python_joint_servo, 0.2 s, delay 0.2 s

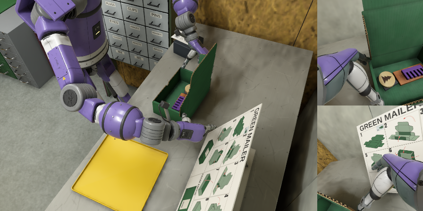R joints 61 32 -30 58 93 -58 8, 616 -168 142, -11 81 -57, 99 7 -8, 70, tips 15 -12 123, 15 103 124, 6 43 75, -10 40 66. L joints 94 55 -109 113 32 -38 100, 473 122 85, -1 -42 -91, -100 -4 3, 96, tips 17 15 122, 25 -106 124, 6 -107 126, -10 -40 66. Torso joints 505. Base. Camera 799 -704 914, -35 53 -77, 87 50 -5
right.servo_j([1.060, 0.556, -0.515, 1.013, 1.623, -1.007, 0.140])
right.gripper.move(0.070)
right.move_thumb(0.015, -0.012, 0.123)
right.move_index(0.015, 0.103, 0.124)
right.move_middle(0.006, 0.043, 0.075)
right.move_ring(-0.010, 0.040, 0.066)
left.servo_j([1.644, 0.964, -1.909, 1.980, 0.557, -0.657, 1.738])
left.gripper.move(0.096)
left.move_thumb(0.017, 0.015, 0.122)
left.move_index(0.025, -0.106, 0.124)
left.move_middle(0.006, -0.107, 0.126)
left.move_ring(-0.010, -0.040, 0.066)
torso.move(0.505)
base.move(0.000, 0.000, 0.000)

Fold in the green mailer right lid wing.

right.servo_j([1.015, 0.591, -0.507, 1.108, 1.616, -0.987, 0.187])
right.move_index(0.015, 0.105, 0.124)
right.move_middle(0.006, 0.044, 0.075)
left.servo_j([1.621, 0.955, -1.906, 1.975, 0.524, -0.666, 1.758])
left.gripper.move(0.091)
left.move_thumb(0.014, 0.010, 0.124)
left.move_index(0.022, -0.105, 0.125)
left.move_middle(0.006, -0.106, 0.126)
left.move_ring(-0.010, -0.040, 0.067)
torso.move(0.504)
